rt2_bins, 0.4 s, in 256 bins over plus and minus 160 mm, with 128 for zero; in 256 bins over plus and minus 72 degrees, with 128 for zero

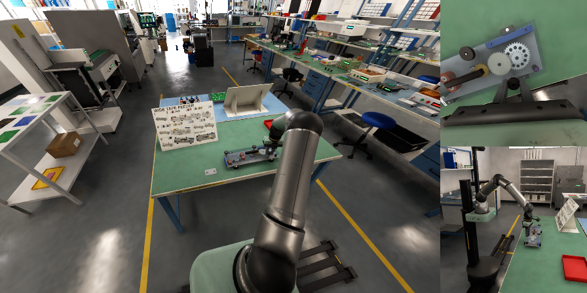R 582 -320 879, 0 0 -100, -24 -97 0, 24. Base. Camera 13 132 1566, 70 -16 -70, -22 -98 0

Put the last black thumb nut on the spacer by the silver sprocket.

0 128 128 122 128 128 128 254 128 128 128
